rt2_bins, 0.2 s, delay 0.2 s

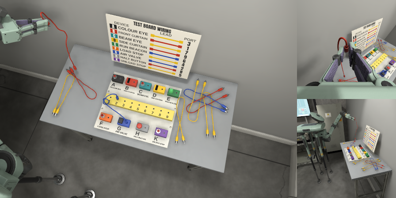R 764 52 1335, 80 -41 -44, -45 -89 0, 13. Base. Camera 439 -551 2020, 31 15 -94, 43 -90 -1

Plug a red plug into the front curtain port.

0 128 128 128 128 128 128 238 128 128 128
